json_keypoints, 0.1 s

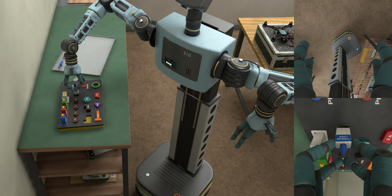R 346 -467 940, 22 26 -94, -76 65 0, 21, tips 18 -18 131, 19 19 131, -19 8 127, -19 -7 127. L 235 421 1173, 0 0 -100, 80 -60 0, 112, tips 19 66 131, 19 -66 131, -19 -66 131, -19 66 131. Base. Camera 1034 576 2046, -56 -45 -70, -65 76 3
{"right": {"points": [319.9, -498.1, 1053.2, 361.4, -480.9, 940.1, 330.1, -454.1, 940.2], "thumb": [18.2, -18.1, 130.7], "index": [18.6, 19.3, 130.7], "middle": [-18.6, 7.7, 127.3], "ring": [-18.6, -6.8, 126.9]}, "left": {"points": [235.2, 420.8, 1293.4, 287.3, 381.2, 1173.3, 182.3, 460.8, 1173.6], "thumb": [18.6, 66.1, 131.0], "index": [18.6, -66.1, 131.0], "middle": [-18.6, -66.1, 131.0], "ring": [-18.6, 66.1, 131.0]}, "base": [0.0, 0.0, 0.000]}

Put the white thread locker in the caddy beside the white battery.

{"right": {"points": [323.6, -493.0, 1045.4, 360.2, -471.2, 932.4, 340.4, -453.9, 932.4], "thumb": [18.2, -9.7, 127.7], "index": [18.6, 5.5, 125.8], "middle": [-18.6, 6.0, 126.8], "ring": [-18.6, -5.4, 126.5]}, "left": {"points": [234.9, 420.6, 1293.6, 287.0, 381.0, 1173.4, 182.1, 460.5, 1173.8]}}
